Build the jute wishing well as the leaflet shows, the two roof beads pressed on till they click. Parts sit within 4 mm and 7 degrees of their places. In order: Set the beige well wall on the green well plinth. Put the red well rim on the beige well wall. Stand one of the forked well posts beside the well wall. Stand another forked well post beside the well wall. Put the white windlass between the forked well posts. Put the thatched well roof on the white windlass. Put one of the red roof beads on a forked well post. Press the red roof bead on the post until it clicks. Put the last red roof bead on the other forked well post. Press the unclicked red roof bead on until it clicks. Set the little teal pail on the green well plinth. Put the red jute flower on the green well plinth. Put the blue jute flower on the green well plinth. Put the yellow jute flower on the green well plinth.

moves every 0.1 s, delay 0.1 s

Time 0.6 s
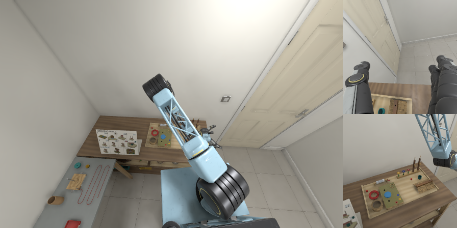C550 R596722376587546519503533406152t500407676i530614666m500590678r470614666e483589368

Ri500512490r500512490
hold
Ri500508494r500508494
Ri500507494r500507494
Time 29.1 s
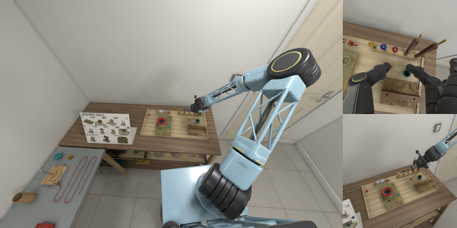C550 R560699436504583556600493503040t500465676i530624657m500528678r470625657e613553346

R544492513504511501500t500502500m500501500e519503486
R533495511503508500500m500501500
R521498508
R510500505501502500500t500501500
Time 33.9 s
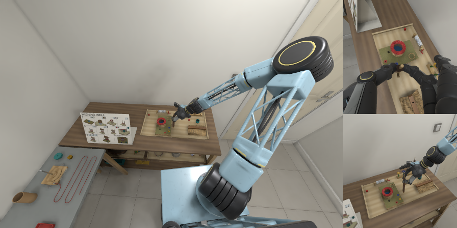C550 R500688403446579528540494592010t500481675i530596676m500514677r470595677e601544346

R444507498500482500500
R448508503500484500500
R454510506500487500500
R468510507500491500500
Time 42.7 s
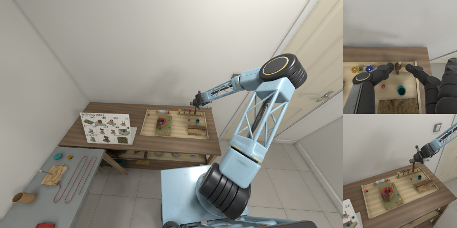C550 R565702454512580559599495487027t500474675i530621660m500524678r470624657e609561356

R501501502t500504500m500496500
Rt500504500m500496500
Rt500504500m500496500
Rt500504500m500496500
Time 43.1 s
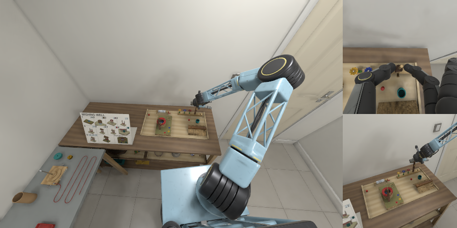C550 R565702455512579559599495487018t500478675i530621660m500519678r470624657e609562356

Rt500504500m500496500
Rm500496500
Rt500499500m500499500
Rt500506498i500501499m500489496r500497503
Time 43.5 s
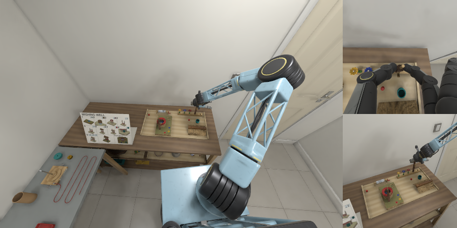C550 R565702455512579560599495487014t500480676i530621660m500517678r470624657e609562356

Rt500513495i500498502m500479491r500493506
R500498500t500518492i500494505m500473486
R500490500i500492506m500475487r500492506
R499481499t500518492i500491506m500474487r500492506e497486492
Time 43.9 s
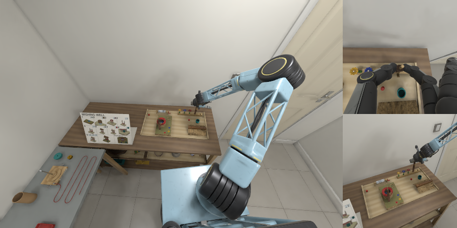C550 R565701455512579560599495487010t500482675i530616664m500515677r470617663e609561355

R494477491500497500500i500493505r500492506
R488479482500492500500i500492505r500492505
R479483474500487500500i500492505r500492505
R472487471500483500500r500492505
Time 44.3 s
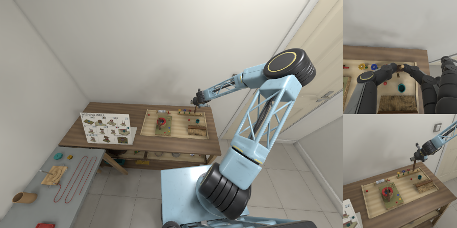C550 R560692449506579561600494497010t500482675i530606671m500515677r470608670e608552349

R467492473500481500500i500495503r500492505
R465495479500481500500i500496502r500493504
R464498486499481500500e501498497
R464499491499481501500e499500500
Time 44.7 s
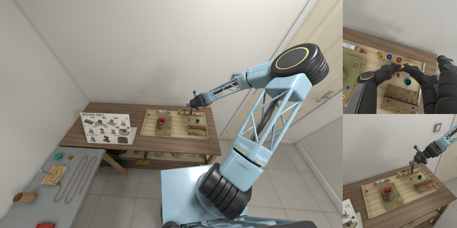C550 R546690440491579560597493524010t500482675i530601674m500515677r470600675e609549346

R465500494500481501500i500497501r500498501
R466499496500481500500
R466499498500481500500i500497501
R467499500500481501500i500496501r500499500
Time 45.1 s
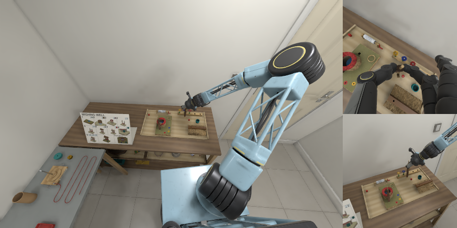C550 R529690437473580554585493552010t500482675i530597675m500515677r470598675e605548348

R467500501500481501500
R468499502500481500500
R466498502500481500500r500497501
R466498502499481500500
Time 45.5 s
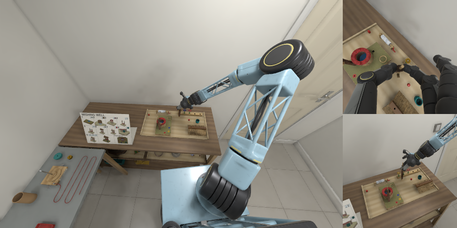C550 R515689438459580545568494573010t500482675i530594676m500515677r470596676e597547352

R466498501499481500500
R465497502500481500500
R464496501500481500500
R463496501500482500500
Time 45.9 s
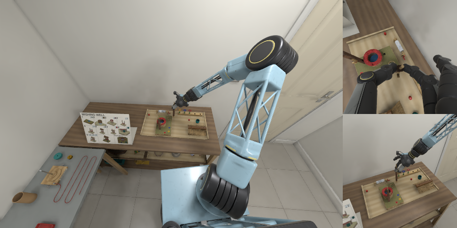C550 R503688438450580534549494587010t500482675i530594676m500515677r470595676e585546357

R460495500500482500500
R458494499500481501500
R458493497500482500500
R460493496500484500500
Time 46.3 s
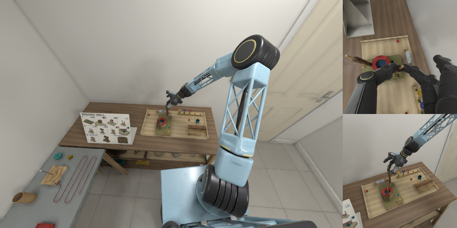C550 R485686437443580519524494597010t500482675i530594676m500515677r470595676e573547361

R468495495500489500500
R480498496500493500500
R490499498
R494499499500498501500
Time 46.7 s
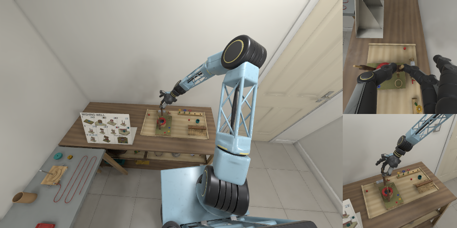C550 R476685435441580512513494599010t500482675i530594676m500515677r470595676e567547363

R497499499
hold
R500500500
hold
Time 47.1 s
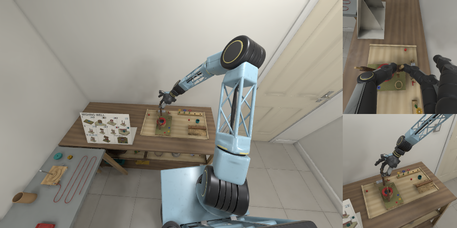C550 R475685435441580512512494599010t500482675i530594676m500515677r470595676e567548364

hold
hold
hold
R499507500
R498515501
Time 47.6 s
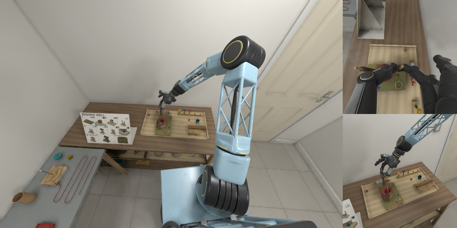C550 R475685435441580512512494599010t500482675i530594676m500515677r470595676e567549364

R498521501
R499522501
R500519500
R500514500
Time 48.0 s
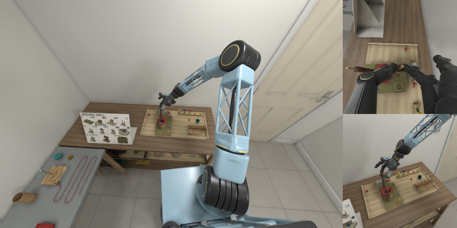C550 R474693435441580512512494599010t500482675i530594676m500515677r470595676e568555369

R500507499
hold
hold
hold
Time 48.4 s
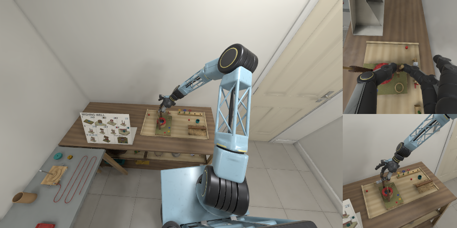C550 R474696435441580512512494599010t500482675i530594676m500515677r470595676e568556370

R500501500
R500502500
R501504500
R500506500
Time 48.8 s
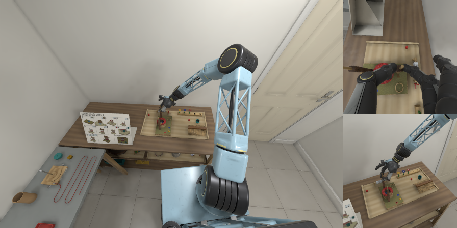C550 R474697435441580512512494599010t500482675i530594676m500515677r470595676e569557370

R500506500
R499506500
R499506500
R499506500
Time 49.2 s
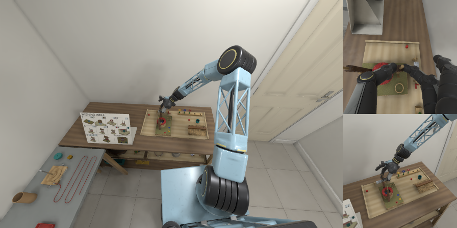C550 R474700435441580512512494599010t500482675i530594676m500515677r470595676e569559372

R500506500
R500505500
R500505500
R500506500
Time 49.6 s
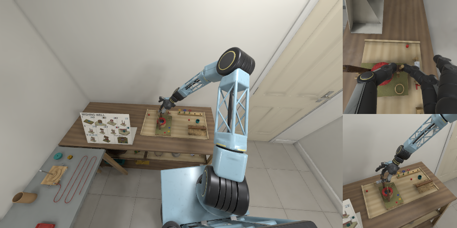C550 R474702436440579512512494599010t500482675i530594676m500515677r470595676e569561373

hold
R500499500
hold
hold
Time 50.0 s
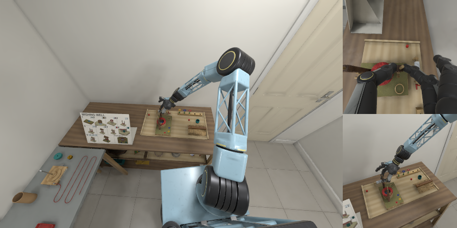C550 R474701435441580512512494599010t500482675i530594676m500515677r470595676e569561372

hold
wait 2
R501501500t500509497m500487495
Rt500501500m500499500
Rt500499500m500501500
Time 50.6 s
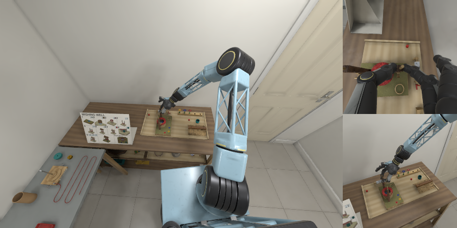C550 R474701436441580512512494599011t500482675i530594676m500516677r470595676e569561373

hold
Rt500499499m500500499
R500500500t500498500i500502499m500500499r500502499
Rt500494500i500504498m500505500r500504498
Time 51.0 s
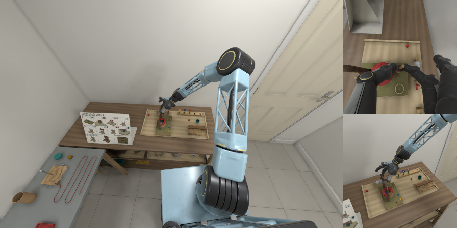C550 R474702435441580512512494599015t500480675i530594676m500518677r470595676e569561373

Rt500489500i500514493m500511500r500516492
Rt500488501i500522488m500512501r500517491
Rt500492501i500520488m500508501r500516490
Ri500515490r500513490
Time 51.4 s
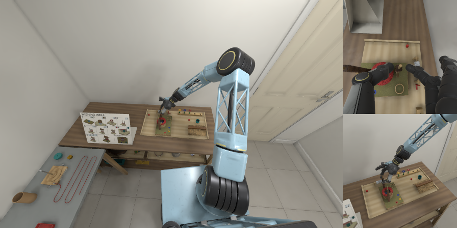C550 R474702435441580512512494599037t500469676i530616664m500529678r470613667e569561373

Rt500499500i500510492r500512490
Rr500510492
Ri500503497
Ri500503497
